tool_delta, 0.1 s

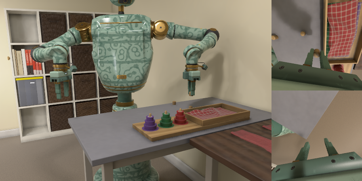R -361 228 1068, -1 100 0, -29 0 -96, 50. L 296 254 1185, 1 100 0, 17 0 -98, 21. Base. Camera 1155, 0 20 98, 100 2 0

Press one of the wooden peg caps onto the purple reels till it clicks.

R500500500 L473521491500500503480 B500500500
